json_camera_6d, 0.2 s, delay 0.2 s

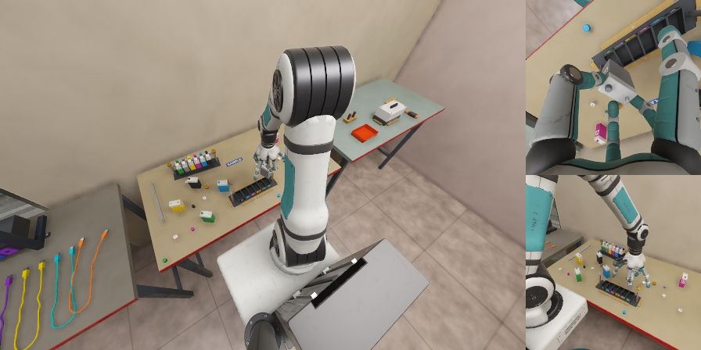R 21 -49 869, -1 56 83, -59 -67 45, 42, tips 0 -31 146, 89 -29 145, 19 29 146, -12 17 142, -89 -29 145. Base. Camera 861, 0 -58 -82
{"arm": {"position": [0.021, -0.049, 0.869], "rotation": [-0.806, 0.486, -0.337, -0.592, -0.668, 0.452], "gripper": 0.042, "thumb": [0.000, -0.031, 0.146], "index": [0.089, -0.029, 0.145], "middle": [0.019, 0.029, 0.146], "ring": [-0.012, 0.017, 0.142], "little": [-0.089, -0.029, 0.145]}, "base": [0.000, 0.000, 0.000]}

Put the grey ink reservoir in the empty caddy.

{"arm": {"position": [0.001, -0.019, 0.890], "rotation": [-0.963, 0.213, -0.164, -0.268, -0.795, 0.544], "gripper": 0.027, "thumb": [0.000, -0.020, 0.141], "index": [0.090, -0.029, 0.145], "middle": [0.013, 0.014, 0.141], "ring": [-0.012, 0.017, 0.142], "little": [-0.090, -0.029, 0.145]}, "base": [0.000, 0.000, 0.000]}
